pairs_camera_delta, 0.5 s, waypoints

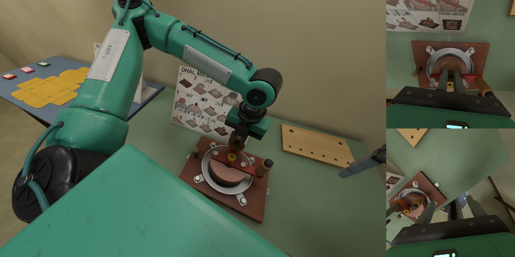R 350 120 247, 0 64 77, 59 62 -52, 80. L 156 44 451, 1 65 76, 83 43 -37, 14. Base. Camera 548, 0 -65 -76

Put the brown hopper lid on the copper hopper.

R: position x=+0 y=+0 z=+0 rotation rx=+0.0 ry=+0.1 rz=+0.0 | L: position x=+0 y=+0 z=+0 grip=+65 | base forward=+0 left=+0 turn_left=+0.0
